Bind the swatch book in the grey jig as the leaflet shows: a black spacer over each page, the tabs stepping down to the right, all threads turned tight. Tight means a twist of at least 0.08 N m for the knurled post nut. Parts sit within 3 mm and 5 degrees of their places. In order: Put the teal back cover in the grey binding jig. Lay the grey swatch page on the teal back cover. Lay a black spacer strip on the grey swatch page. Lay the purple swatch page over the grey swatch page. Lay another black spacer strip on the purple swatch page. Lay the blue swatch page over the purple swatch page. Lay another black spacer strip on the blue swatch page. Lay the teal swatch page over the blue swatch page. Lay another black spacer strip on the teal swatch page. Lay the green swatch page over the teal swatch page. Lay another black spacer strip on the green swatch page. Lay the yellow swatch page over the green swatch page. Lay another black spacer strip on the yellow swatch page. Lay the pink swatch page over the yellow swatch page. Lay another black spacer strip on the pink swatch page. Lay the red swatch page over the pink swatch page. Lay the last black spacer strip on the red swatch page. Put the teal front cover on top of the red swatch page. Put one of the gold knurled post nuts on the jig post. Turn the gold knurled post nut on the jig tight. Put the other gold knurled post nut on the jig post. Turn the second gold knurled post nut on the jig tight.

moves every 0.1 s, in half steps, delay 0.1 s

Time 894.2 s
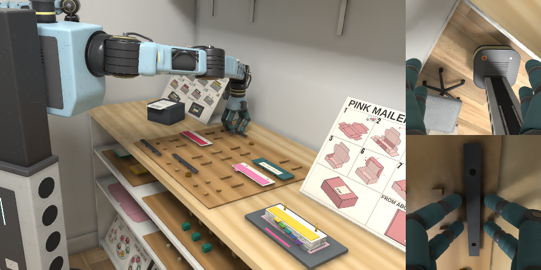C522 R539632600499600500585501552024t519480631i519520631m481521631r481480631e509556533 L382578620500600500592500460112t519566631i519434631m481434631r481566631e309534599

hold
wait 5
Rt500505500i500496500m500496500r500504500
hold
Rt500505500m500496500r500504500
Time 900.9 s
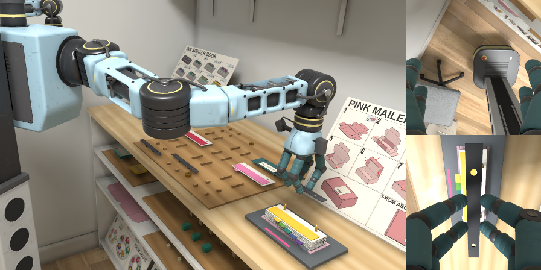C522 R559603437500600500586500552013t519486631i519515631m481515631r481486631e486555415 L374578593500600500591500460112t519566631i519434631m481434631r481566631e301534574

R499512502
R497528503
R497554503
R499572502
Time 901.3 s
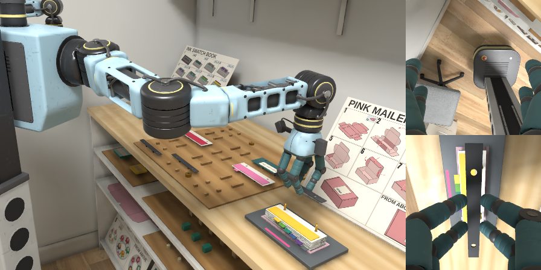C522 R559605437500600500586500552013t519486631i519515631m481515631r481486631e486555415 L374578594500600500591500460112t519566631i519434631m481434631r481566631e301534574

R498574500
R498564500
R498546499
R498532499
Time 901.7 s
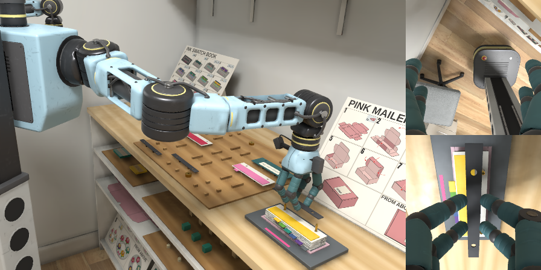C522 R559616438500600500586500552013t519486631i519515631m481515631r481486631e486556415 L374578594500600500591500460112t519566631i519434631m481434631r481566631e301534574

hold
hold
hold
hold
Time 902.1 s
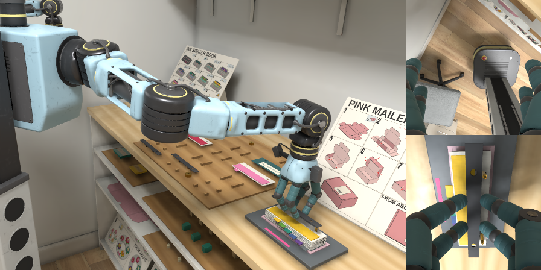C522 R559620438500600500585500552013t519486631i519515631m481515631r481486631e486557415 L374578594500600500591500460112t519566631i519434631m481434631r481566631e301534574

hold
R504500499
R512500499
R516500500500498500500
R517500502
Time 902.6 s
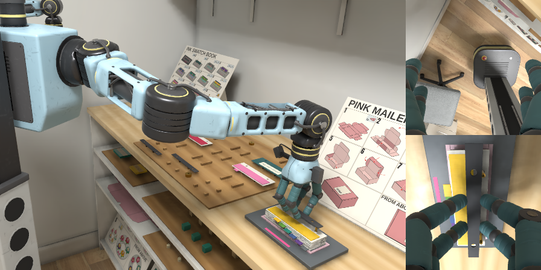C522 R560620438500600500585500552013t519486631i519515631m481515631r481486631e487557416 L374578594500600500591500460112t519566631i519434631m481434631r481566631e301534574

R513502501
hold
R502502500
R500502498
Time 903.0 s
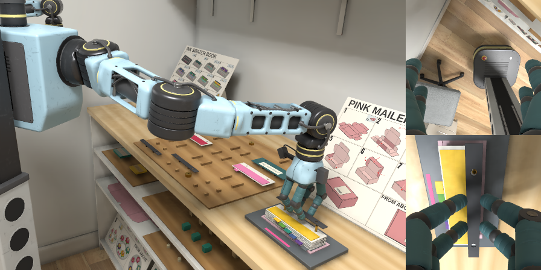C522 R562621438500600500585500553013t519486631i519515631m481515631r481486631e489557418 L374578594500600500591500460112t519566631i519434631m481434631r481566631e301534574

R498504499
R498504499
R498506499
R498506499
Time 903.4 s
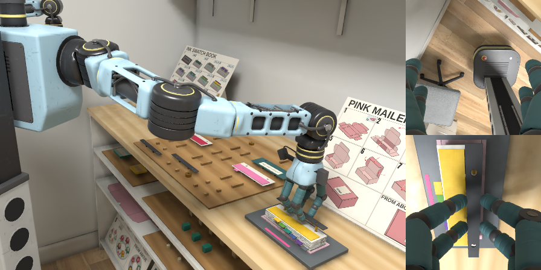C522 R562621438500600500585500553013t519486631i519515631m481515631r481486631e489557418 L374578594500600500591500460112t519566631i519434631m481434631r481566631e301534574

hold
hold
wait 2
R498504499
R498508499
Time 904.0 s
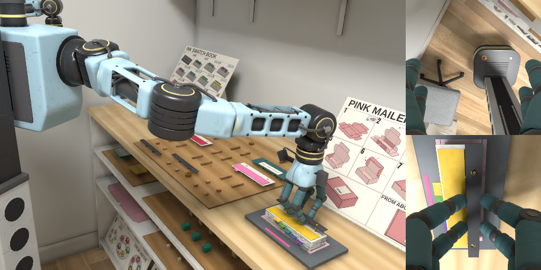C522 R562622438500600500585500553013t519486631i519515631m481515631r481486631e489557418 L374578594500600500592500460112t519566631i519434631m481434631r481566631e301534574

hold
hold
hold
hold
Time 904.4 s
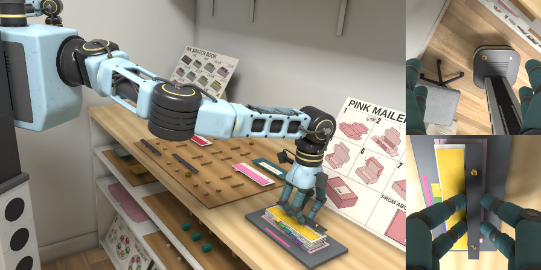C522 R562623438500600500585500553013t519486631i519515631m481515630r481486630e489557418 L374578594500600500591500460112t519566631i519434631m481434631r481566631e301534574

Rt500501499i500498499m500499499r500502499
R498496500t500501500i500501500m500499500r500499500
R498494500t500498500i500502500m500502500r500498500
R498490499t500495500i500504500m500504500r500496500
R498478499t500488500i500510500m500511500r500489500
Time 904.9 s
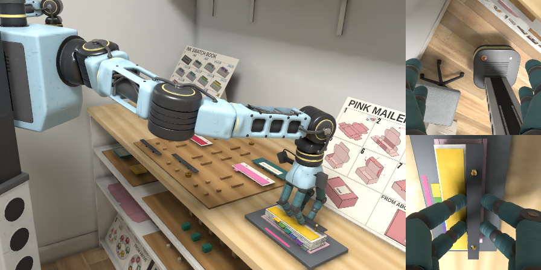C522 R562623438500600500585500553015t519485631i519516631m481515631r481485630e489557418 L374578594500600500591500460112t519566631i519434631m481434631r481566631e301534574

R496460501t500480500i500518500m500519500r500481500e497500497
R494436516t500484500
R487416536m500511500r500489500
R480414567
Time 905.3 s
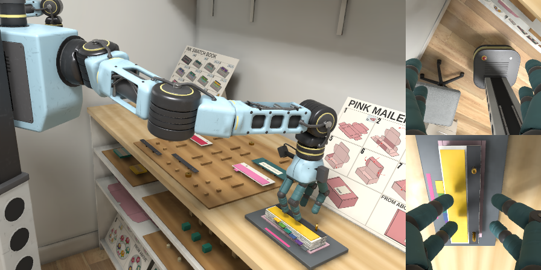C522 R562619438500600500585500553047t519468631i519530631m481531631r481470631e489557418 L374578594500600500591500460112t519566631i519434631m481434631r481566631e301534574

R472420592
R465438614
R462456625
R460472632500500500500e530498529
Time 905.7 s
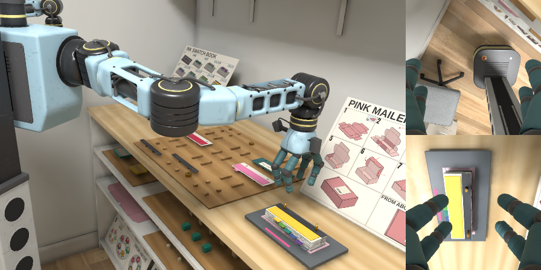C522 R559606450500600500585500553054t519465631i519535631m481535631r481465631e490555418 L374578594500600500591500460112t519566631i519434631m481434631r481566631e301534574

R459486637
R459492637
R459498637
R459504637
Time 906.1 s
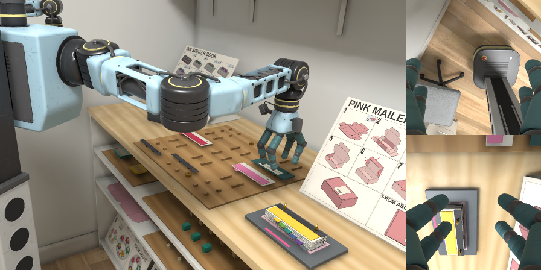C522 R554603471500600499585500552054t519465631i519535631m481535631r481465631e494554423 L374578594500600500591500460112t519566631i519434631m481434631r481566631e301534574

R459514637
R460530634
R462548625
R467566606
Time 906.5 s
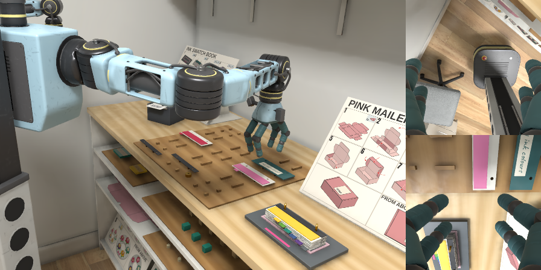C522 R548605492500600499585500552054t519465631i519535631m481535631r481465631e501551431 L374578594500600500591500460112t519566631i519434631m481434631r481566631e301534574

R473580581
R484578550
R490566525502502500500
R496542509
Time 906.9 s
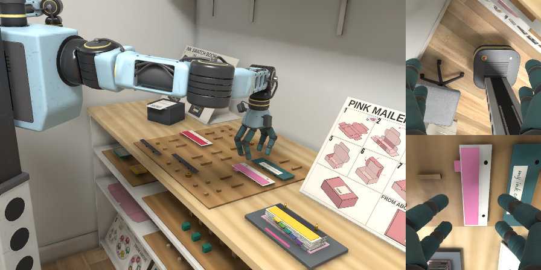C522 R544616507500600499585500552054t519465631i519535631m481535631r481465631e507549441 L374578594500600500591500460112t519566631i519434631m481434631r481566631e301534574

hold
hold
R498502499
hold
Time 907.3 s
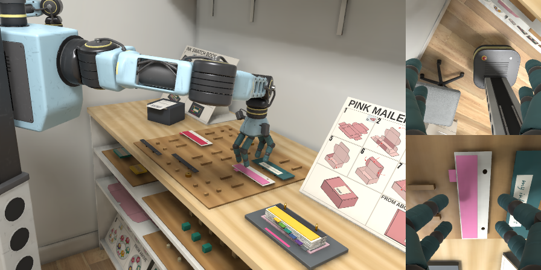C522 R543621508500600500586500552054t519465631i519535631m481535631r481465631e507549443 L374578594500600500591500460112t519566631i519434631m481434631r481566631e301534574

hold
R500512494
R502526491
R503542489
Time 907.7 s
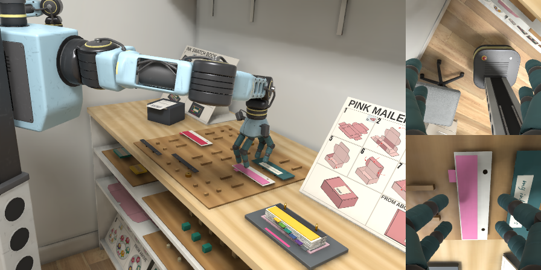C522 R543622508500600500586500552054t519465631i519535631m481535631r481465631e507549443 L374578594500600500592500460112t519566631i519434631m481434631r481566631e301534574

R504550491
R502546493
R501536496
R499522496
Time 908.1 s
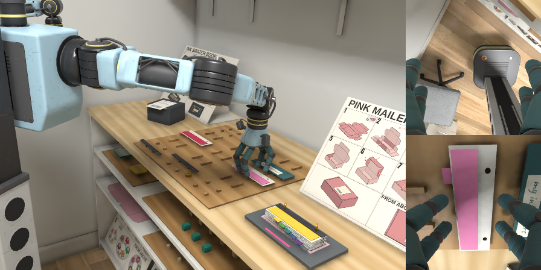C522 R544630507500600500586500552054t519465631i519535631m481535631r481465631e508549444 L374578594500600500591500460112t519566631i519434631m481434631r481566631e301534574

hold
hold
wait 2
Rt500505500i500495500m500495500r500505500
hold
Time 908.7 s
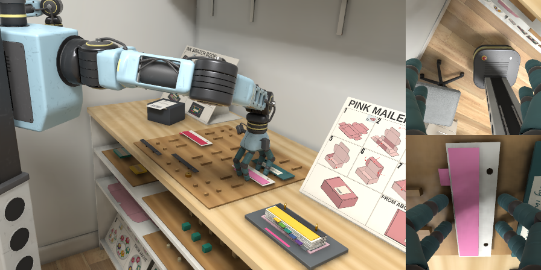C522 R544632507500600500585500552054t519465631i519535631m481535631r481465631e508549445 L374578594500600500591500460112t519566631i519434631m481434631r481566631e301534574

Rt500501500i500498500m500498500r500502500
Rt500503500i500494500m500494500r500506500
hold
Rt500504500
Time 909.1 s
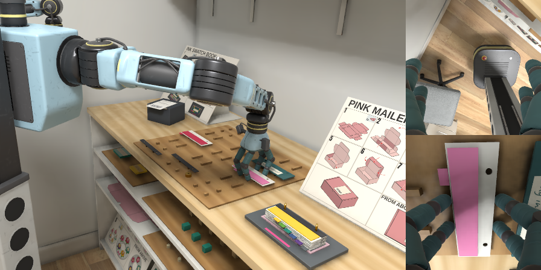C522 R544632507500600500585500552047t519468631i519531631m481532631r481469631e508549445 L374578594500600500591500460112t519566631i519434631m481434631r481566631e301534574

Ri500496499
hold
R500490498
R500474498
R499446494
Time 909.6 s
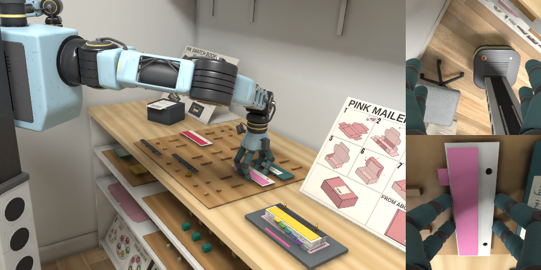C522 R544631507500600500585500552045t519469631i519530631m481531631r481470631e508549444 L374578594500600500591500460112t519566631i519434631m481434631r481566631e301534574

R500416485
R502396467e479504458
R506386443e474512447
R508392419t500502499m500496499
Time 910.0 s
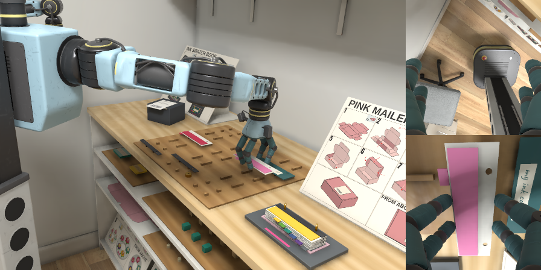C522 R545619504501600500585499552045t519469631i519530631m481531631r481470631e506549440 L374578594500600500591500460112t519566631i519434631m481434631r481566631e301534574

R512408396
R514428379r500504499
R517452366
R517472359e449520439
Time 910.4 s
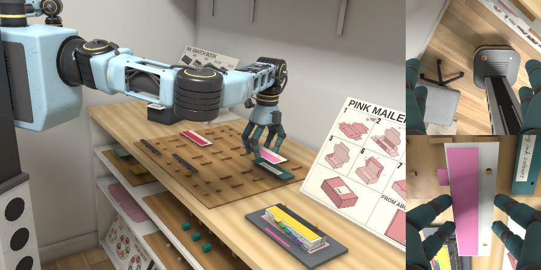C522 R547605489501600501585499552045t519469631i519530631m481531631r481470631e500552430 L374578594500600500592500460112t519566631i519434631m481434631r481566631e301534574

R518486355e446520442
R518496353r500505499e445518446
R518502353e449512453
R518512353e453512461
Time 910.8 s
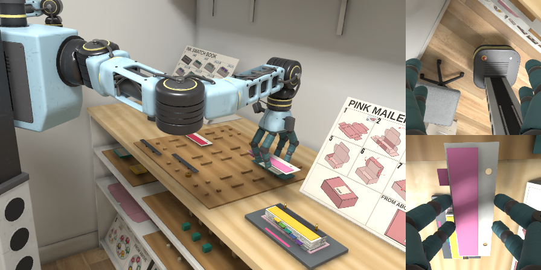C522 R550603467500600501586499552045t519469630i519530631m481531631r481470631e492555420 L374578594500600500591500460112t519566631i519434631m481434631r481566631e301534574

R518524355
R517540366
R514560379
R511568406
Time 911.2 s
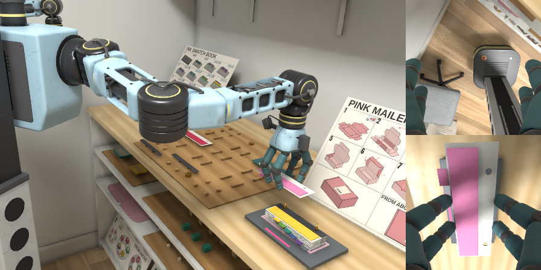C522 R554607445500600501586500552045t519469630i519530631m481531631r481470631e484556414 L374578594500600500591500460112t519566631i519434631m481434631r481566631e301534574

R507568438
R502556467
R498542486
R499528494
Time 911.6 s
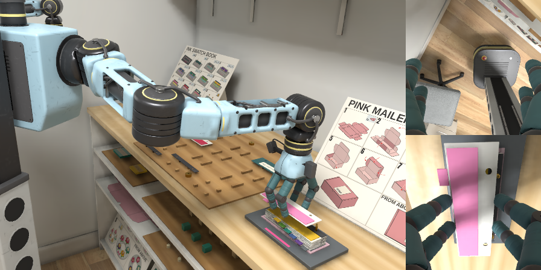C522 R555617436500600500586500552045t519469630i519530631m481531631r481470631e482558413 L374578594500600500591500460112t519566631i519434631m481434631r481566631e301534574

hold
R498506499
hold
hold
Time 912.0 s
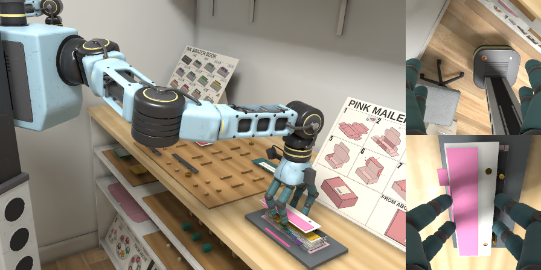C522 R555620435500600500586500552045t519469630i519530631m481531631r481470631e482558413 L374578594500600500591500460112t519566631i519434631m481434631r481566631e301534574

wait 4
R498496500
hold
hold
hold
R506500500
R515500500500502500500
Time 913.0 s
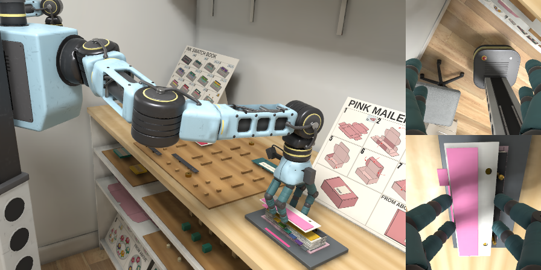C522 R555620435500600500586500552045t519469630i519530631m481531631r481470631e482558413 L374578594500600500591500460112t519566631i519434631m481434631r481566631e301534574

R521500501
R521500501
R515500500
R508500500
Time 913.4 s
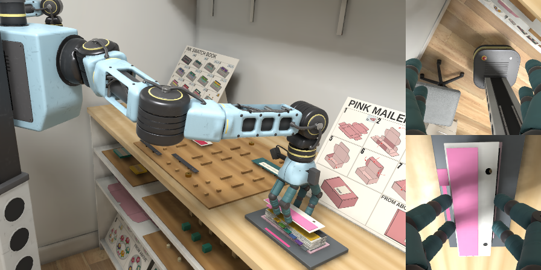C522 R558620436500600500586500551045t519469630i519530631m481531631r481470631e484558414 L374578594500600500591500460112t519566631i519434631m481434631r481566631e301534574

R502500500
R500502498
R498504499
R498504499
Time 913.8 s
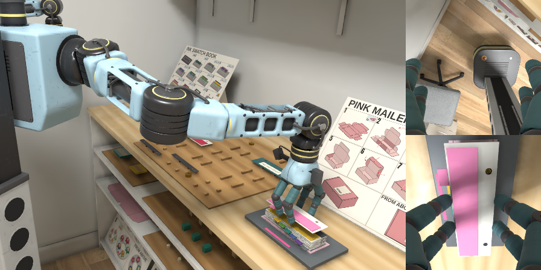C522 R559621436500600500586500551045t519469630i519530631m481531631r481470631e486558415 L374578594500600500592500460112t519566631i519434631m481434631r481566631e301534574

R498506499
R498506499
hold
hold
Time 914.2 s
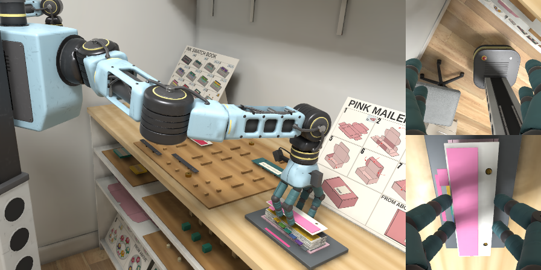C522 R559622436500600500586500551045t519469630i519530631m481531631r481470631e486558415 L374578594500600500591500460112t519566631i519434631m481434631r481566631e301534574

hold
hold
R498506499
R498512499e500510502
hold
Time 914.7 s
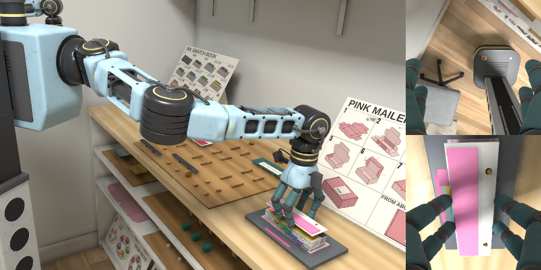C522 R559623436500600500586500551045t519469630i519530631m481531631r481470631e486558415 L374578594500600500591500460112t519566631i519434631m481434631r481566631e301534574

hold
hold
R498500499
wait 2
R498496499t500502500i500497499r500503499
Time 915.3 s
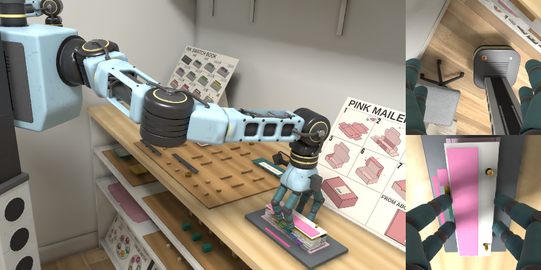C522 R559624436500600500586500551045t519469630i519530631m481531631r481470631e486559416 L374578594500600500591500460112t519566631i519434631m481434631r481566631e301534574

Rt500501500i500499500m500499500r500501500
R498494499t500499500i500501500m500501500r500499500
R498490500t500497500i500503500m500503500r500497500
R498474500t500496500i500504500m500504500r500496500
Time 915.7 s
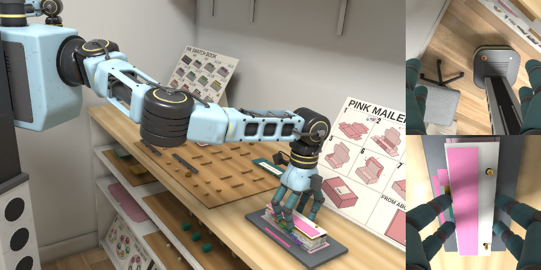C522 R559624436500600500586500551047t519468631i519531631m481532631r481469631e486559416 L374578594500600500591500460112t519566631i519434631m481434631r481566631e301534574

R495454503i500503500r500497500
R486428518i500503500r500497500
R473408538
R456406569
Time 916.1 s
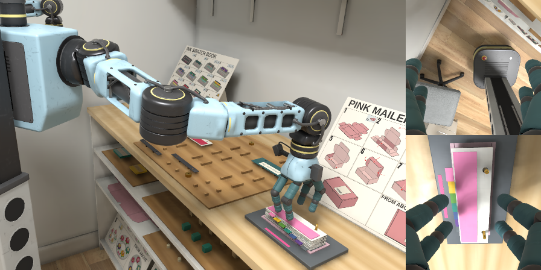C522 R558617437500600500586500551053t519465631i519535631m481535631r481466631e485558415 L374578594500600500591500460112t519566631i519434631m481434631r481566631e301534574

R442418594e492496494
R430440613
R422460623
R418478631
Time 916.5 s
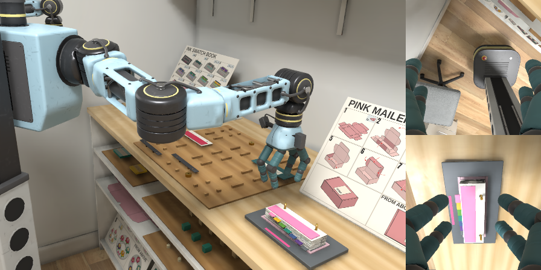C522 R550605451501600499586500551054t519465631i519535631m481535631r481465631e484556413 L374578594500600500592500460112t519566631i519434631m481434631r481566631e301534574

R415488634e520500515
R415496634e529504524
R413498634
R412498632
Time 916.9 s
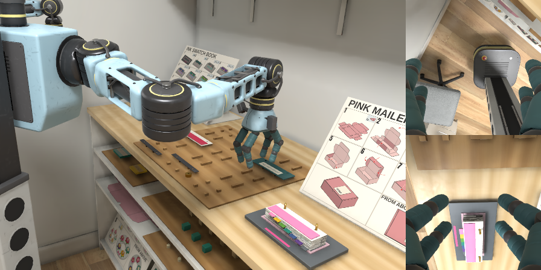C522 R538603472501600499586500551054t519465631i519535631m481535631r481465631e486556415 L374578594500600500591500460112t519566631i519434631m481434631r481566631e301534574

R413498634
R412498632
R410500633
R410500633500498502500
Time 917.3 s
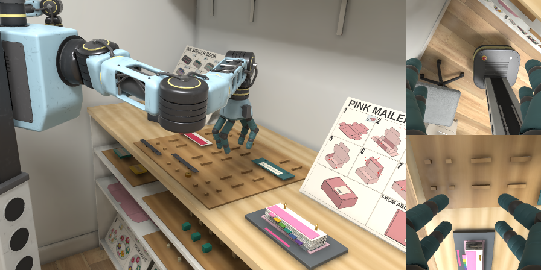C522 R525603492501600499586500551054t519465631i519535631m481535631r481465631e493554421 L374578594500600500591500460112t519566631i519434631m481434631r481566631e301534574

R410500631
R407500629
R403500628
R398500624
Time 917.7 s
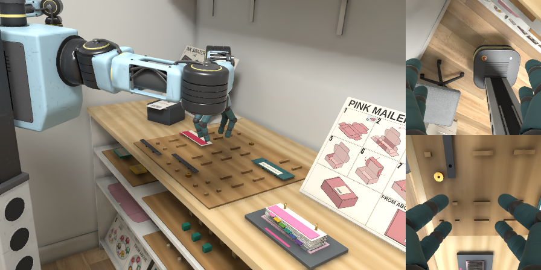C522 R512603512500600499586500552054t519465631i519535631m481535631r481465631e503550435 L374578594500600500591500460112t519566631i519434631m481434631r481566631e301534574

R390500617
R384498611e532468630
R378498604e521466637
R372500597e512466635
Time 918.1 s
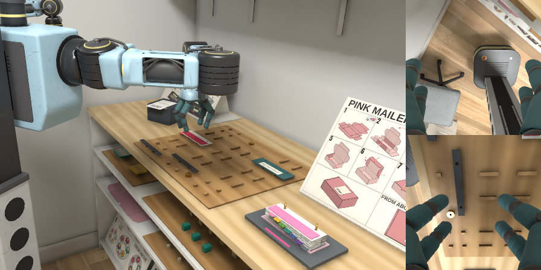C522 R498603528500600499586500552054t519465631i519535631m481535631r481465631e511546454 L374578594500600500591500460112t519566631i519434631m481434631r481566631e301534574

R368506590e501470638
R367516586502500500500e488476646
R370528581e477486644
R380550572e470500634
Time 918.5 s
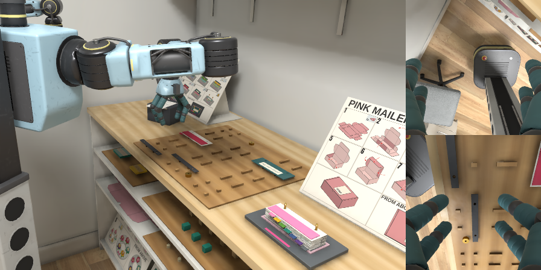C522 R477604545501600499586500552054t519465631i519535631m481535631r481465631e512541475 L374578594500600500591500460112t519566631i519434631m481434631r481566631e301534574

R398568559e466512616
R428574539
R458566521
R482546509
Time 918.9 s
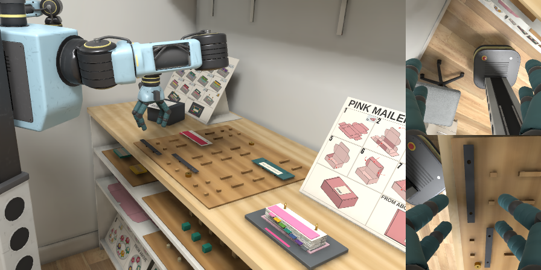C522 R462614554501600499586500552054t519465631i519535631m481535631r481465631e507541494 L373578594500600500591500460112t519566631i519434631m481434631r481566631e301534574

hold
hold
hold
hold
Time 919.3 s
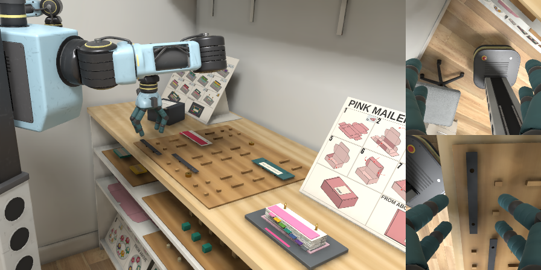C522 R460618554500600499586500552054t519465631i519535631m481535631r481465631e506543497 L374578594500600500591500460112t519566631i519434631m481434631r481566631e300534574

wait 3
R501500498
hold
hold
R501508496t500512500i500488500m500488500r500512500
R500516494
R502524491t500512500i500488500m500488500r500512500
